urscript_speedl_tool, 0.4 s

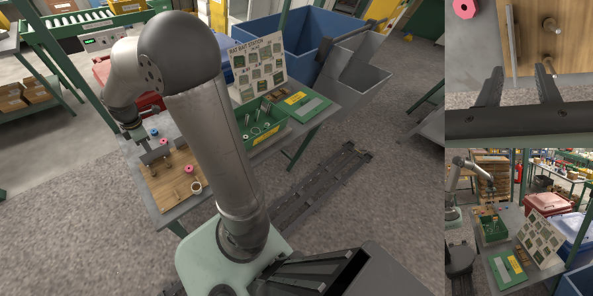R -297 520 395, 1 100 0, 59 0 -81, 38. Base. Camera 642, 0 80 59, 100 0 0

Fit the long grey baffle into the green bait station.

speedl(in_tool([-0.007, -0.002, 0.005, 0.01, -0.01, 0.03]), a=5)
rq_move(173)
set_base([0.000, 0.000, 0.000])
